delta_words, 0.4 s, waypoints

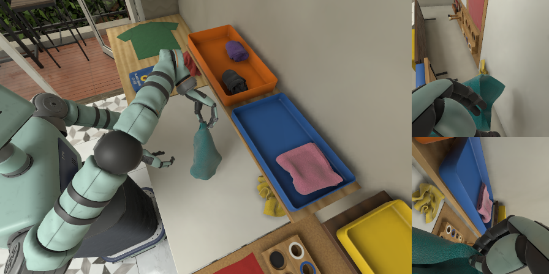R 3 499 337, -1 79 -62, 98 -10 -15, 1, tips 13 36 103, 18 49 105, 3 49 105. L -155 730 333, 48 64 60, -78 0 62, 35, tips 13 -16 104, 18 -63 105, 3 -64 105. Base. Camera 1696, 1 86 51, 100 -1 0

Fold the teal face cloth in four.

R right 0 close 1t502515493i499487495m501494497 Lt500500500i500500500m500500500 B500500500
